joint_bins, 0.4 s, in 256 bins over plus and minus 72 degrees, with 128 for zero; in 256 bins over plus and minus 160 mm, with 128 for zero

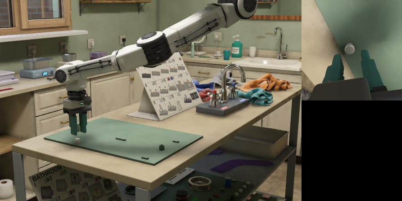R joints -52 67 93 54 -73 -75 24, 881 189 60, -1 -1 -100, -48 -88 1, 31. Torso joints 584. Base. Camera 190 1589 529, 27 -94 -23, -96 -28 0

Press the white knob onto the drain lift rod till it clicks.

130 127 127 122 129 130 131 85 128 128 128 128
